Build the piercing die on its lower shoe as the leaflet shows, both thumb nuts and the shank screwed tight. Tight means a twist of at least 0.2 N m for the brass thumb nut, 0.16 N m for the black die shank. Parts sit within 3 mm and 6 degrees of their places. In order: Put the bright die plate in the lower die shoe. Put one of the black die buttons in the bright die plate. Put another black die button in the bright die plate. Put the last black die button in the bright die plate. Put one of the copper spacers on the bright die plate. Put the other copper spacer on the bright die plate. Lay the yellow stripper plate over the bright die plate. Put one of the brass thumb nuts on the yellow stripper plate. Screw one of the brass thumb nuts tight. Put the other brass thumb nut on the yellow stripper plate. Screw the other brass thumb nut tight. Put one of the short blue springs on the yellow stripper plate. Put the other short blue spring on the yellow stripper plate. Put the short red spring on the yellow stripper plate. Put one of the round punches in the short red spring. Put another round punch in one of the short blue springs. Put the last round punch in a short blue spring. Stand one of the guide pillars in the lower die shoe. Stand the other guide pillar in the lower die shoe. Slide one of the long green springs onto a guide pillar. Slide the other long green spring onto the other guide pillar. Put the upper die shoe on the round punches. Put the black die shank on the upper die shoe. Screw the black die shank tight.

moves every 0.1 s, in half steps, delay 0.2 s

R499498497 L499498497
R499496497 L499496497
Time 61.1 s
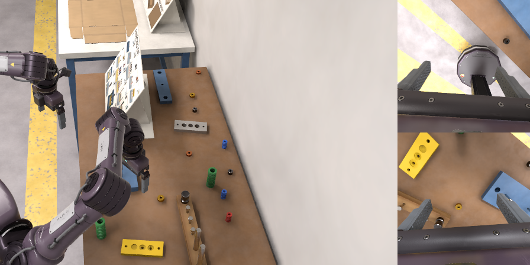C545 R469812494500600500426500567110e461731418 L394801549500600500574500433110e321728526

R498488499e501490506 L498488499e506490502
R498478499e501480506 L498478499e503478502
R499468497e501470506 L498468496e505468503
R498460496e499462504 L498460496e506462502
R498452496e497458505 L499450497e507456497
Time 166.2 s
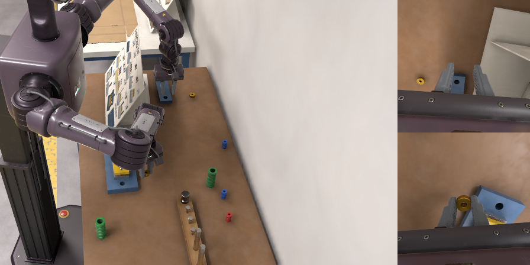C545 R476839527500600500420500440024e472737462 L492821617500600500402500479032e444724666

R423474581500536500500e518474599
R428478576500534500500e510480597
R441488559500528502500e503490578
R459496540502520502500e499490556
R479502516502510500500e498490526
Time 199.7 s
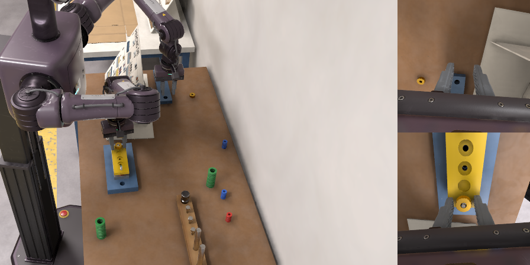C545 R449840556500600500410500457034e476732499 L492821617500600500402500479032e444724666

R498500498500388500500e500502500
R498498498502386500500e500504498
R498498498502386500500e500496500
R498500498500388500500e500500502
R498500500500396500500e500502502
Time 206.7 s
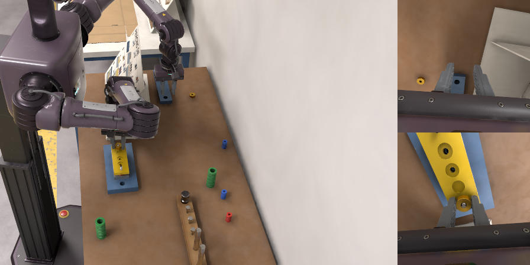C545 R449840556500600500400500502025e476743494 L492821617500600500402500479032e444724666

R498498498500534500500e501486508
hold
hold
hold
hold
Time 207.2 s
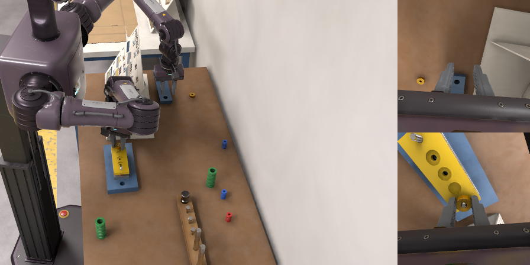C545 R449840556500600500404500527025e476741495 L492821617500600500402500479032e444724666

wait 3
R498498496500528500500
R498498496500550500500
R498498498500536500500
hold
hold
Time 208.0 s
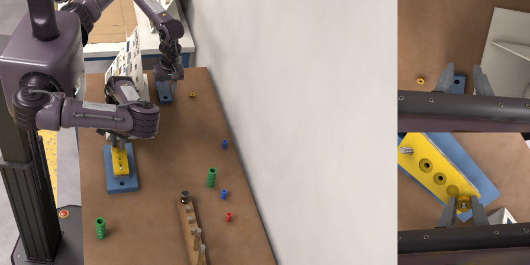C545 R449840556500600499413500549024e476744494 L492821617500600500402500479032e444724666

R498498500500528500500e500500500
R498498500500550500500
R498498500502536500500
hold
hold
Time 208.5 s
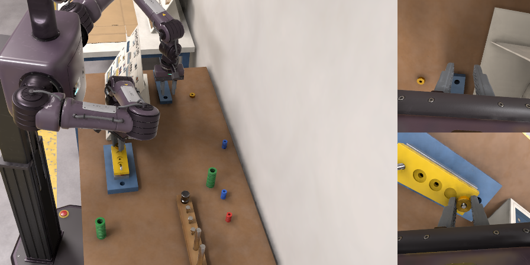C545 R449840556500600499426500567024e475744493 L492821617500600500402500479032e444724666

R500498498500502500510
hold
hold
hold
hold
R496500498500496500500
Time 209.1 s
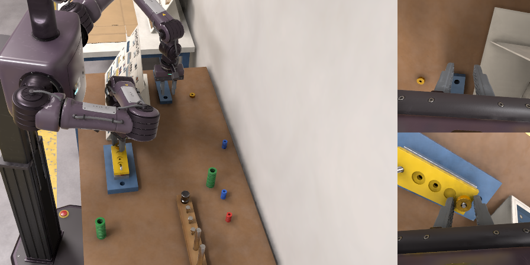C545 R449840556500600500428500569034e475745493 L492821617500600500402500479032e444724666

R496500498500484500500
R498498498500446500500
R498498498500406500500
R498500498500390500500e503464516
R498498498502388500500
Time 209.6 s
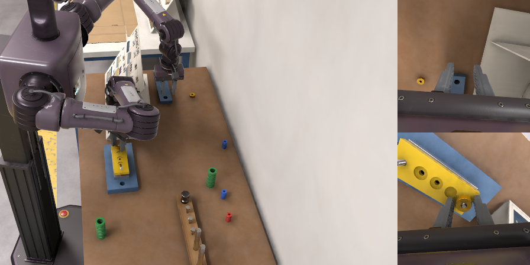C545 R449840556500600500416500553034e476743493 L492821617500600500402500479032e444724666

R498498498502388500500
R498498498500394500500e500462520
R498500498500434498500
R498500498
R496498498500498500500
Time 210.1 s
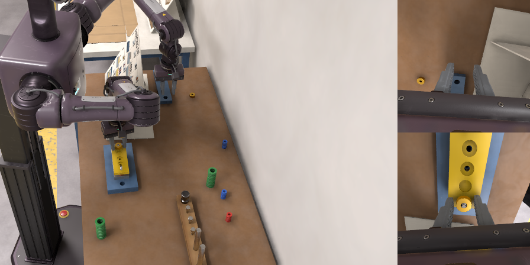C545 R449840556500600500412500453034e476734498 L492821617500600500402500479032e444724666

hold
R498498498500502500467
R498500498500504500500
R498500498500512500500
R498500498500534500500
